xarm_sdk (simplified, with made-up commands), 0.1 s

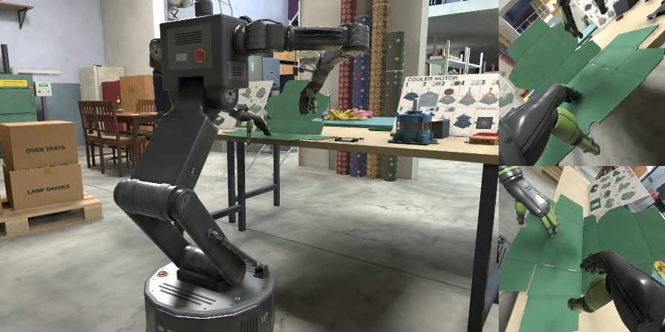R 449 -220 895, -4 -8 -100, 50 86 -9, 68, tips 15 6 125, 21 89 126, 4 89 125, -12 90 122, -28 91 108. L 353 -22 779, 25 -11 -96, -89 37 -27, 96, tips 15 12 123, 21 -106 124, 4 -107 125, -12 -106 122, -28 -104 102. Base. Camera -1125 -916 968, 83 53 -18, 54 -84 -1
right.set_servo_cartesian([448.6, -220.1, 895.5, -175.0, 0.4, 150.1])
right.set_gripper_position(601)
right.move_thumb(15.2, 6.1, 124.7)
right.move_index(20.6, 89.0, 125.7)
right.move_middle(4.0, 89.0, 125.3)
right.move_ring(-12.5, 89.9, 121.6)
right.move_little(-27.8, 91.3, 108.3)
left.set_servo_cartesian([352.6, -21.9, 779.3, -164.1, 0.0, -112.4])
left.set_gripper_position(850)
left.move_thumb(15.1, 12.3, 122.9)
left.move_index(20.9, -105.6, 123.9)
left.move_middle(3.9, -106.9, 125.3)
left.move_ring(-12.3, -106.3, 121.7)
left.move_little(-28.1, -104.5, 102.1)
base.move(0.0, 0.0, 0.0)

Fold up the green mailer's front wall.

right.set_servo_cartesian([452.7, -170.8, 903.6, -174.6, 0.1, 155.2])
right.set_gripper_position(620)
right.move_thumb(15.2, 4.1, 124.6)
right.move_index(20.6, 89.6, 125.7)
right.move_middle(4.0, 89.2, 125.3)
right.move_ring(-12.5, 89.5, 121.6)
right.move_little(-27.1, 91.5, 108.4)
left.set_servo_cartesian([351.4, -19.6, 766.9, -167.2, -0.1, -112.5])
left.move_thumb(15.2, 11.6, 123.5)
left.move_index(20.9, -106.3, 124.3)
left.move_middle(4.7, -99.6, 128.1)
left.move_little(-28.6, -104.2, 102.3)
base.move(0.1, 0.0, 0.0)
